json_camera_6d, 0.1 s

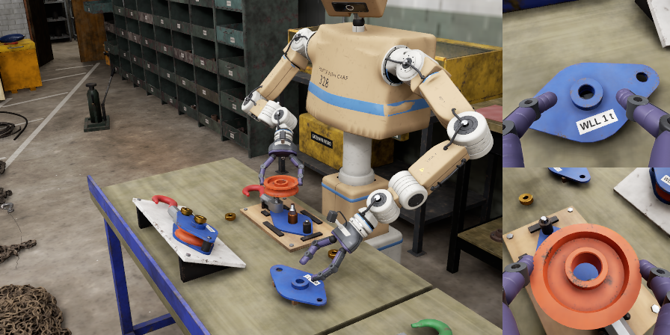R 94 43 1705, -7 86 -51, -99 -1 12, 102, tips 0 -59 147, 0 59 147. L 147 249 1351, -76 65 4, -26 -36 90, 60, tips 0 39 146, 0 -38 146. Base. Camera 807, -4 -93 -37
{"right": {"position": [0.094, 0.043, 1.705], "rotation": [-0.099, -0.511, -0.854, -0.992, -0.012, 0.123], "gripper": 0.102, "thumb": [0.000, -0.059, 0.147], "index": [0.000, 0.059, 0.147]}, "left": {"position": [0.147, 0.249, 1.351], "rotation": [-0.600, -0.668, -0.439, -0.257, -0.360, 0.897], "gripper": 0.060, "thumb": [0.000, 0.039, 0.146], "index": [0.000, -0.038, 0.146]}, "base": [0.000, 0.000, 0.000]}

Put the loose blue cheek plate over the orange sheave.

{"right": {"position": [0.113, 0.057, 1.665], "rotation": [-0.071, -0.515, -0.854, -0.997, 0.012, 0.075], "gripper": 0.087, "thumb": [0.000, -0.022, 0.144], "index": [0.000, 0.004, 0.137]}, "left": {"position": [0.147, 0.249, 1.351], "rotation": [-0.600, -0.670, -0.437, -0.255, -0.358, 0.898], "gripper": 0.061, "thumb": [0.000, 0.040, 0.146], "index": [0.000, -0.038, 0.146]}, "base": [0.000, 0.000, 0.000]}
